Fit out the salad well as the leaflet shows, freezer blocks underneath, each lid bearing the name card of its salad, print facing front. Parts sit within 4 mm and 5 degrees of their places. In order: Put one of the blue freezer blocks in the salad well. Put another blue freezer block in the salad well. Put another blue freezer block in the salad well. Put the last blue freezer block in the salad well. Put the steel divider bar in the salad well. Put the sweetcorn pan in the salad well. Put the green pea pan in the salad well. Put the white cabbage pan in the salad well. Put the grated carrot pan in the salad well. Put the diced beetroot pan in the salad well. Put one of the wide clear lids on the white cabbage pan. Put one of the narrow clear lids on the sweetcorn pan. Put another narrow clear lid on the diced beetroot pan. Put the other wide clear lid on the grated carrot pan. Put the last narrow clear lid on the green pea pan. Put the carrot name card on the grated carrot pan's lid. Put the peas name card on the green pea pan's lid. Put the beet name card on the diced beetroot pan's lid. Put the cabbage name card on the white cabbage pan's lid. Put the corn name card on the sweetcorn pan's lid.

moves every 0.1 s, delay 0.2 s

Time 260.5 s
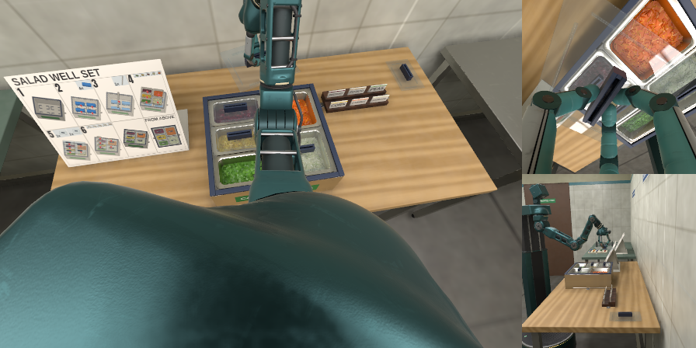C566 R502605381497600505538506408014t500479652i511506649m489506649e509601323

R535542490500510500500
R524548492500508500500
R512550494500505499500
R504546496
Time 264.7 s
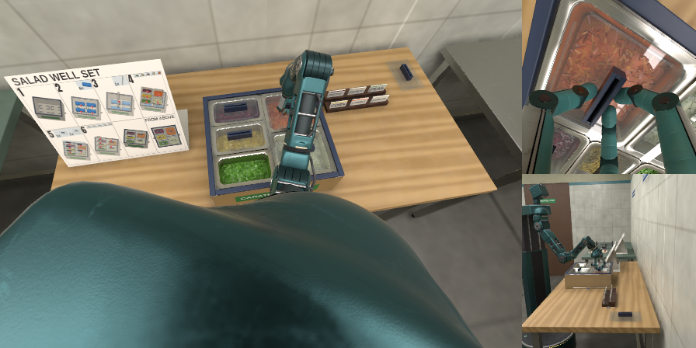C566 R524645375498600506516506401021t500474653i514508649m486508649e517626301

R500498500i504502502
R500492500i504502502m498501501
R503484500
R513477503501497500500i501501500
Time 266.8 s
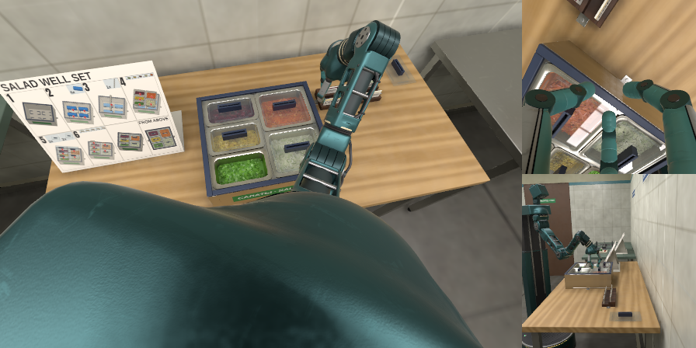C566 R551632379500600509533509406038t500472653i524514652m477513652e533614308

B481501444
B485500452
B490500466
B495500482
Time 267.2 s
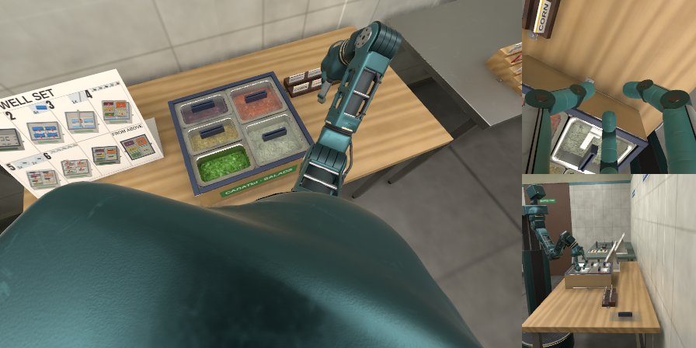C566 R552632379500600510533509406038t500472653i524514652m477513652e533614310

R500501503 B503500489
R499500502 B514500483
B526499465
R502502502 B537498445
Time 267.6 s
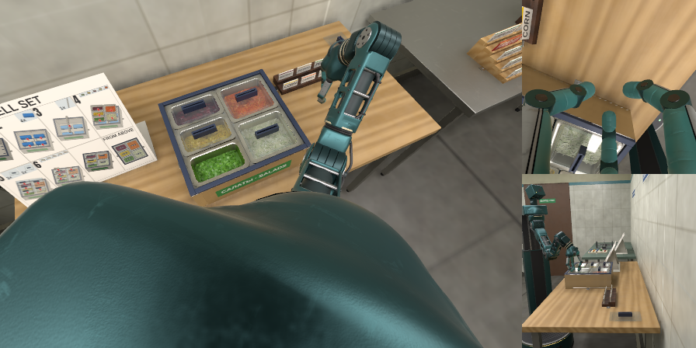C566 R552632379500600510533509406038t500472653i524514652m477513652e534614308

R505503502 B547496431
R505502501 B555495424
B561494418
B565494417
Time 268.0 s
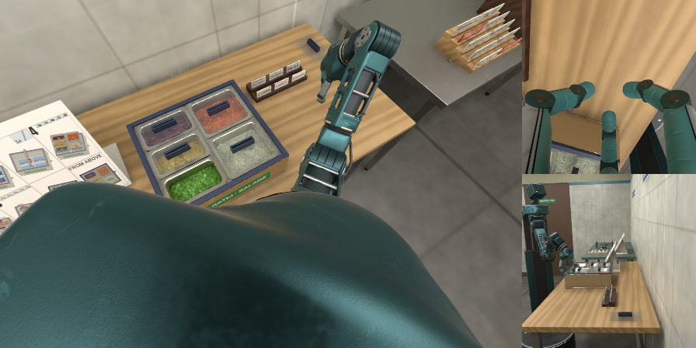C566 R552632379500600510533509406038t500472653i524514652m477513652e531614307

B567493415
B565493418
R502500499 B562493422
B557494432
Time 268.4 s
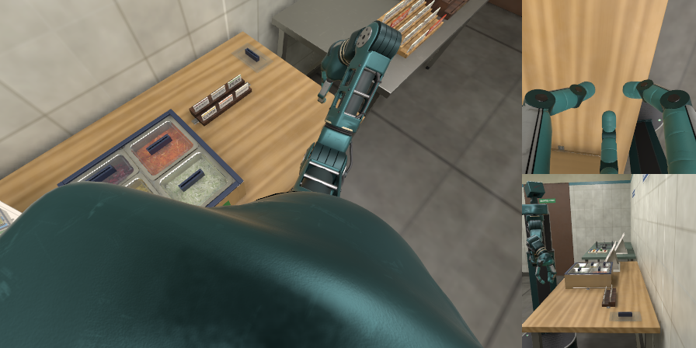C566 R552632379500600509533509406038t500472653i524514652m477513652e531614306

B550495442
R498499499 B540496456
R497499499 B529497469
B517498484
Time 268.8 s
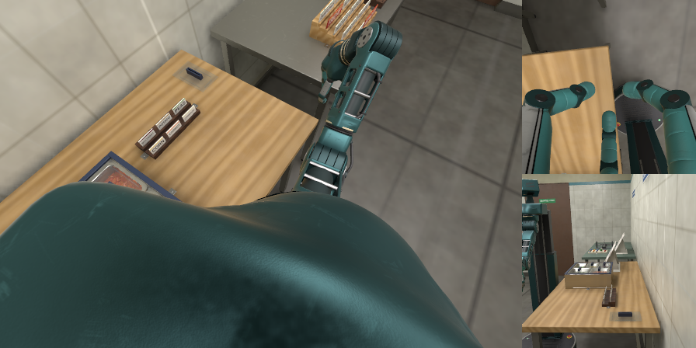C566 R552632378499600509533509406038t500472653i524514652m477513652e532614306

R496498498 B507498497
B503498507
B505498515
B510498524
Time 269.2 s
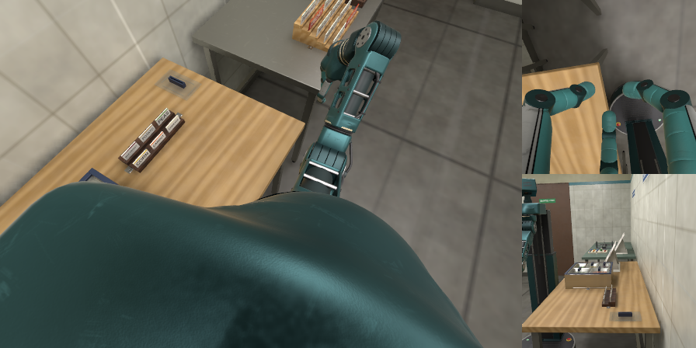C566 R551632379499600509533509406038t500472653i524514652m477513652e534614307

B514498535
R501502503 B518499547
B522499559
B525500568
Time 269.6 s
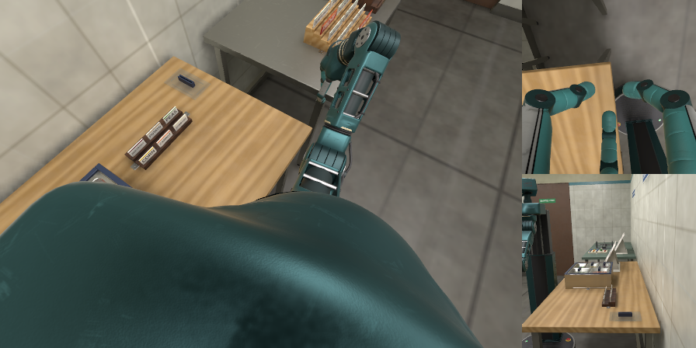C566 R551632379500600510533509406038t500472653i524514652m477513652e534614307

R498500500 B528500577
R499500501 B530501586
B532502592
R499500501 B534502597
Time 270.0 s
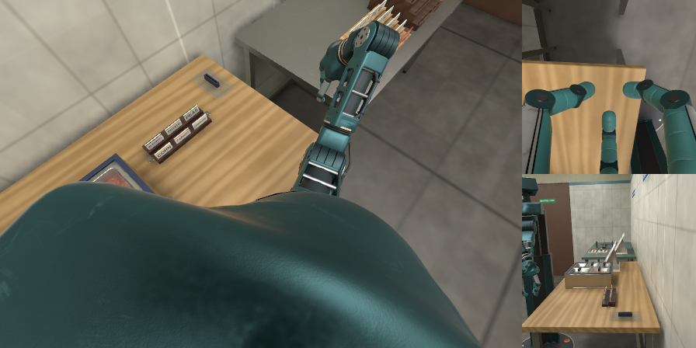C566 R551632379500600510533509406038t500472653i524514652m477513652e535614306

B536503599
B537503601
B537504601
B536504599
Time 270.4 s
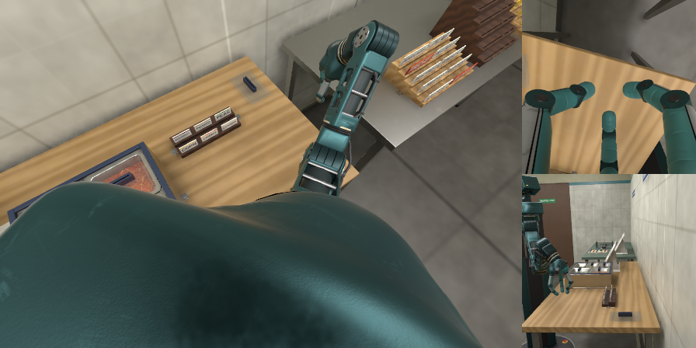C566 R550632379500600510533509406038t500472653i524514652m477513652e535614305

B536504597
B535504592
B534504587
B531504581
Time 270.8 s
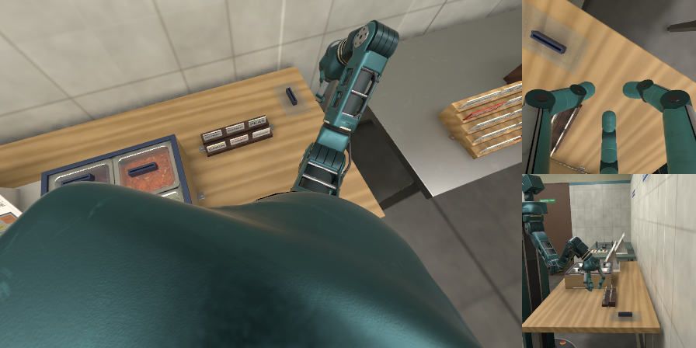C566 R550632379500600509533509406038t500472653i524514652m477513652e535614305

B529504573
B526503565
R500499499 B523503555
B519503546
